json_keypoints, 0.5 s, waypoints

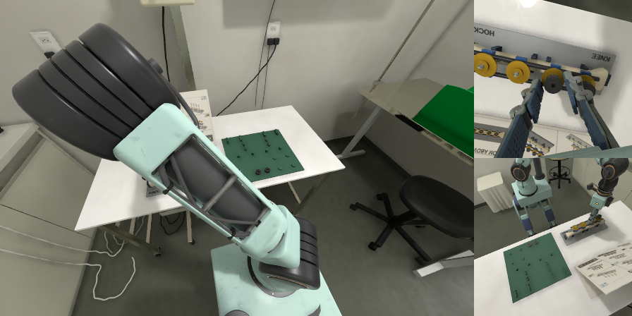R 463 285 900, 1 -1 -100, -45 89 -1, 36. Base. Camera -6 116 1420, 62 -16 -76, -26 -97 0
{"arm": {"points": [461.9, 286.0, 1019.8, 475.3, 260.2, 900.1, 449.8, 310.1, 899.6]}, "base": [0.0, 0.0, 0.000]}

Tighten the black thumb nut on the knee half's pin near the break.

{"arm": {"points": [461.6, 286.4, 1019.8, 481.7, 264.7, 900.2, 443.4, 305.5, 899.5]}, "base": [-0.1, -0.3, 0.000]}
